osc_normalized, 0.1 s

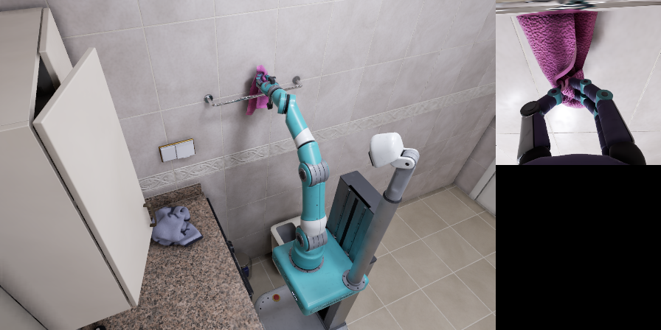R 58 -513 1519, 0 -100 -2, 100 0 0, 0, tips 0 -20 120, 10 -6 120, -10 -6 121. Camera 585 581 2155, -29 -67 -68, -92 39 0

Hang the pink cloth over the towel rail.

[-0.001, 0.087, -0.062, 0.052, 0.005, 0.000, 1.00, 0.000, 0.000, 0.000, 0.000, 0.000, 0.000, 0.000, 0.000, 0.000]
